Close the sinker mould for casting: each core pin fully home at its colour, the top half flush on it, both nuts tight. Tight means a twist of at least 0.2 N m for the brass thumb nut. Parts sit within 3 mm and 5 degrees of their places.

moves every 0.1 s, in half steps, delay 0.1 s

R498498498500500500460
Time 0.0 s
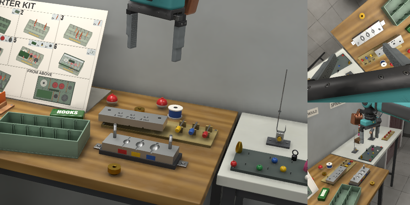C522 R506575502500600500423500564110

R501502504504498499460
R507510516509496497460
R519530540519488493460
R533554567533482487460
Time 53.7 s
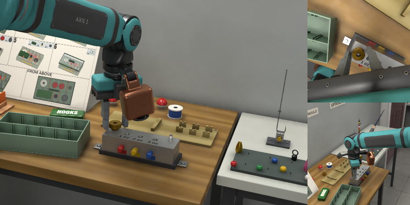C522 R486629523499600500582501557038

R498498498502344498500
R500498498500344498500
R500496500500344498500
R500496500500344500500
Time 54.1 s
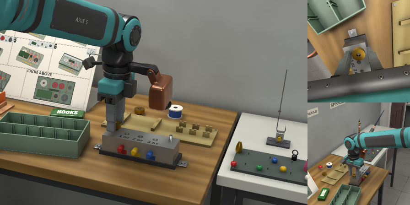C522 R486629523500600500514500599038

R498498498500344500500
R498498498500344500500
R498498498502344500500
R500498498502344500500
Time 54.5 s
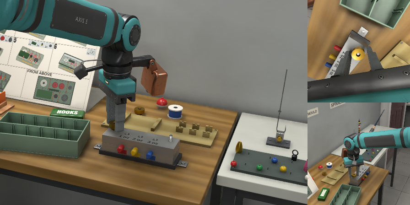C522 R486629523500600499436501577038

R500498498500344500500
R500498498500344500500
R500498498500344500500
R500498498500344502500
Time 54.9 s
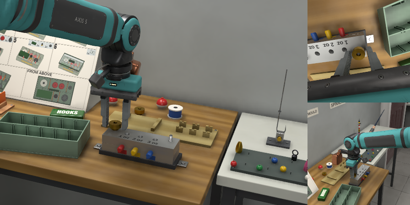C522 R486629523500600500401500514038

R500498498500344500500
R498498498500342500500
R498498498500342500500
R498496498500344500500
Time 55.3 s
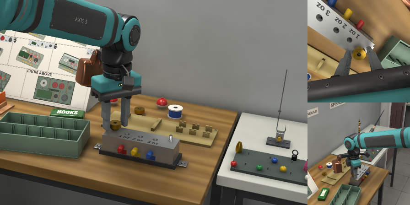C522 R486629523501600500431500428038

R500498498500348500500
R500498500500358500500
R500498500498376500500
R500498500498408500500
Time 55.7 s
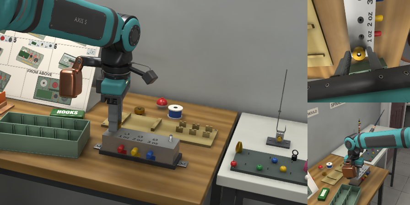C522 R486629523500600501494501400038

R498498498498438500488
hold
hold
hold
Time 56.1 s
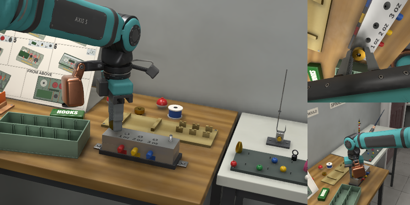C522 R486629522500600500537500407028

R498498500500510500500
R498498500500546500497
R498498500500586500500
R498498500502620500500
